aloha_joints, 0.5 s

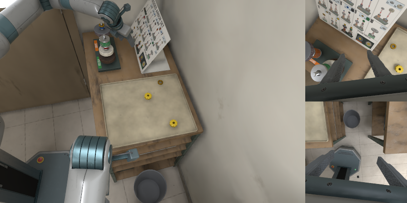R joints 98 34 -79 116 -77 100 -96, 508 -125 341, 0 0 -100, 0 -100 0, 128. L joints 72 76 -67 108 62 -93 80, 577 589 242, 26 33 -91, 78 -63 0, 65. Torso joints 779. Base. Camera 589 -253 1020, 11 51 -85, 99 -7 8
[1.255, 1.324, -1.174, 1.887, 1.091, -1.615, 1.404, 0.51, 1.717, 0.590, -1.386, 2.031, -1.342, 1.753, -1.668, 1.00, 0.779, 0.000, 0.000, 0.000]

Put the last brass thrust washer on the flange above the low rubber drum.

[1.288, 0.943, -1.228, 1.425, 1.060, -1.605, 1.409, 0.51, 1.719, 0.590, -1.385, 2.032, -1.339, 1.753, -1.667, 1.00, 0.777, 0.000, 0.000, 0.000]
